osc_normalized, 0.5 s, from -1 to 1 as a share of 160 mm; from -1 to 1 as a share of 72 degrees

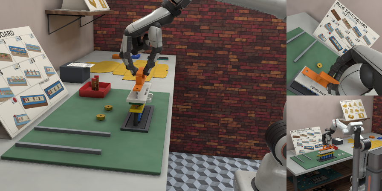R 543 20 172, 0 1 -100, 100 1 0, 13, tips 22 50 176, 34 84 178, 9 84 177, -14 60 80, -31 59 72. Base. Camera 439 895 368, 10 -95 -30, -99 -12 4

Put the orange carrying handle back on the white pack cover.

[0.000, 0.002, -0.133, 0.000, 0.000, 0.000, 1.00, 0.000, 0.000, 0.000, 0.000, 0.000, 0.000, 0.000, 0.000, 0.000, 0.000, 0.000, 0.000, 0.000, 0.000, 0.000, 0.000, 0.000, 0.000]
